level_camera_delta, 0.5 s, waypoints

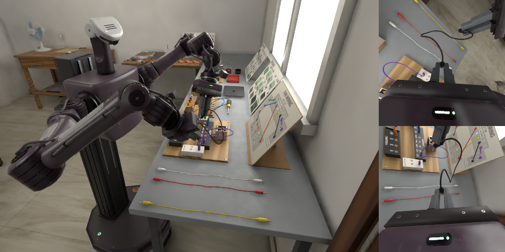R 17 407 629, 51 71 49, 86 -46 -23, 10. L 48 390 770, -18 86 -48, -88 -36 -32, 10. Base. Camera 657, -1 50 86, 100 1 0

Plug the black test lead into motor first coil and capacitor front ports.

R461483523545533540490 L536500470491530480490 B500500500
